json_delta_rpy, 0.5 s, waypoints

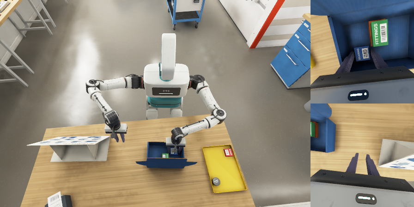R 477 -313 960, 17 0 -99, 0 -100 0, 30. L 505 63 823, 14 0 -99, 0 -100 0, 66. Base. Camera 823 -41 1960, -54 -3 -84, -3 100 -2

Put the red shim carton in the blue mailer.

{"right": {"position": {"x": 0.0, "y": 0.0, "z": 0.1}}, "left": {"position": {"x": 0.8, "y": 47.4, "z": 95.5}, "rotation": {"roll": 0.0, "pitch": -0.2, "yaw": 10.8}}}
